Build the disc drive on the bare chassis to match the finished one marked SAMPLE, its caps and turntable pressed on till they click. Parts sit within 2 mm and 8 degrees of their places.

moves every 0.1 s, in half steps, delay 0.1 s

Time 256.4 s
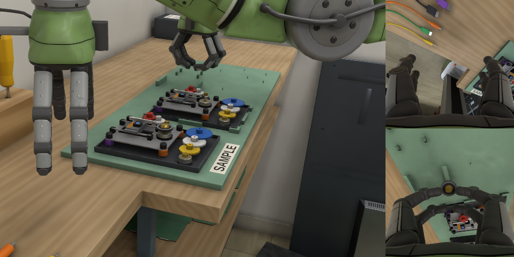C523 R510576510499600501587501451022t518480631i518517631m482513629r482487629e581538488 L468557375500600500485500599126t518574647i518426647m482426647r482574647e541519385

R512500395i500494497
R512500397
R510500406
R509502421
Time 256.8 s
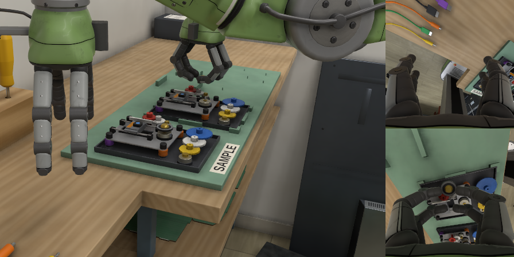C523 R511576487499600501587501451022t518480631i518517631m482513629r482487629e585539481 L468557375500600500485500599126t518574647i518426647m482426647r482574647e541519385

R506508444
R505514465
R504510482
R504502495
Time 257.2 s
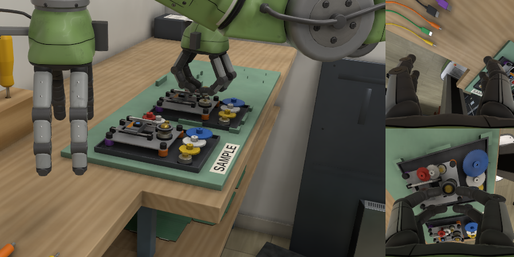C523 R512578476500600500587500451022t518480631i518517631m482513629r482487629e585541479 L468557375500600500485500599126t518574647i518426647m482426647r482574647e541519385

hold
hold
hold
hold
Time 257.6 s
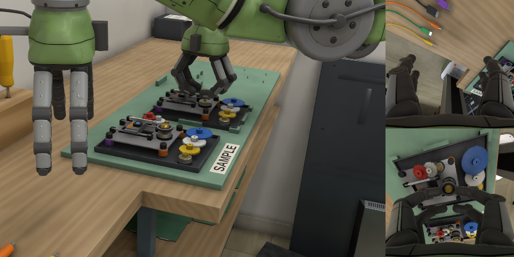C523 R512578475500600500587500451022t518480631i518517631m482513629r482487629e585541479 L468557375500600500485500599126t518574647i518426647m482426647r482574647e541519385

hold
R503500502
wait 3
R503500500
R502502497501500498500
hold
